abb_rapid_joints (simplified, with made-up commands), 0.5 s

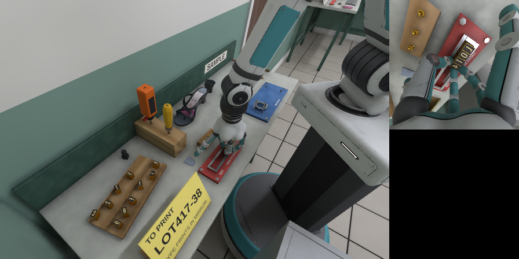R joints 11 25 137 -5 21 -116, 384 -70 839, -6 -2 -100, -34 94 0, 14, tips 0 -18 147, 105 -34 135, 9 14 147, -6 8 146, -105 -34 136. Torso joints 694. Base. Camera 619 338 1379, -19 -68 -71, -97 23 4
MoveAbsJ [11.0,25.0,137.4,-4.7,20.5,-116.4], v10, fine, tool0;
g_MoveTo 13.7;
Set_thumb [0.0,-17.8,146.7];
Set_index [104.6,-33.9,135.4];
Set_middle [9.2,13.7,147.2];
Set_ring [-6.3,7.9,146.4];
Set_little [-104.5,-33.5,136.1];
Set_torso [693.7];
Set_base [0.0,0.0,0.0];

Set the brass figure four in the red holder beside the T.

g_MoveTo 16.2;
Set_thumb [0.0,-18.9,146.7];
Set_index [104.7,-34.1,134.9];
Set_middle [9.4,14.8,147.1];
Set_ring [-6.8,8.9,146.4];
Set_little [-104.5,-33.4,136.2];
Set_base [0.1,-0.2,0.0];
